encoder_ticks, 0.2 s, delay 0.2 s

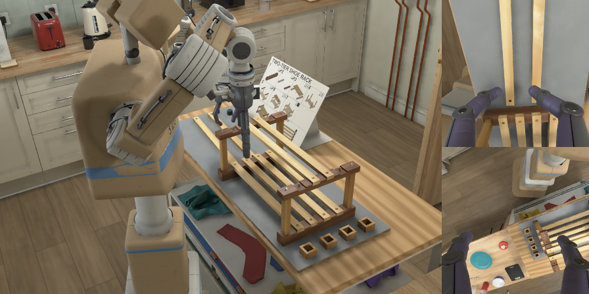R joints 144 28 -100 117 -84 50 87, 283 -199 526, 0 0 -100, 0 100 0, 126, tips 0 -74 146, 0 74 147. L joints 92 78 -123 93 -60 -1 -54, 279 542 162, -1 0 -100, 93 36 -1, 40, tips 0 28 146, 0 -28 147. Torso joints 750. Base. Camera 195 -1260 1161, 3 85 -53, 100 -6 -5
3691,2372,914,3377,1097,2617,3041,126,0,-74,146,0,74,147,3094,2930,653,3104,1370,2038,1433,40,0,28,146,0,-28,147,750,0,0,2048

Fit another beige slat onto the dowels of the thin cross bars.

3691,2371,913,3376,1096,2616,3039,126,0,-74,146,0,74,147,2931,2942,625,2927,1558,2126,1286,40,0,29,146,0,-28,147,749,0,0,2048
